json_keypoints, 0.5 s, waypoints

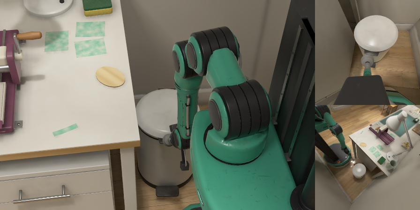R 130 -418 433, 10 -59 -80, -99 -15 -1, 40. Camera 326 676 1880, -9 -65 -75, -99 14 0
{"arm": {"points": [118.8, -347.5, 529.4, 160.0, -413.6, 433.4, 100.7, -422.5, 432.7]}}

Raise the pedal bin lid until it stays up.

{"arm": {"points": [118.8, -347.7, 462.1, 160.0, -413.7, 366.0, 100.7, -422.7, 365.4]}}
